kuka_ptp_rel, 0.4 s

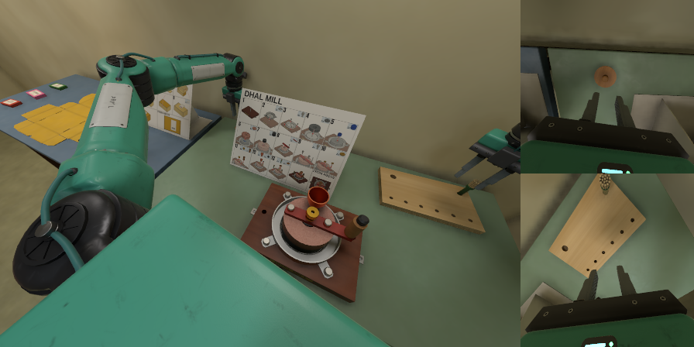R joints 101 41 -96 83 -81 92 -111, 670 -263 183, -1 1 -100, -45 -90 0, 37. L joints 102 56 -113 64 102 -81 7, 679 547 97, 0 0 -100, 0 -100 0, 30. Torso joints 560. Base. Camera 120 44 547, 53 36 -77, 56 -83 0

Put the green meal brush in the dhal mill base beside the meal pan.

R: PTP_REL {A1 -3.76, A2 -4.84, A3 -0.29, A4 -19.28, A5 -1.95, A6 -1.58, A7 -12.69}
L: PTP_REL {A1 -3.96, A2 -3.24, A3 0.88, A4 -6.21, A5 0.63, A6 1.67, A7 -3.10}
